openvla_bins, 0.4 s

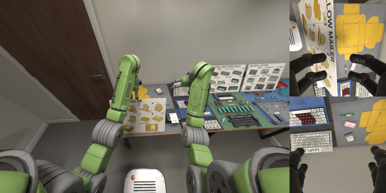R 269 -78 698, 0 14 99, -100 -1 0, 126, tips 18 -74 147, 18 74 147, -18 74 147, -18 -74 147. L -66 -22 655, 0 49 87, 1 -87 49, 40, tips 18 28 131, 18 -28 131, -18 -28 131, -18 28 130. Base. Camera 812, 0 -66 -75

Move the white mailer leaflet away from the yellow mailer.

128 128 128 128 128 128 255 128 128 128 128 128 128 128 128 128 128 128 128 128 128 128 128 128 128 81 128 128 128 128 128 128 128 128 128 128 128 128 129 98 138
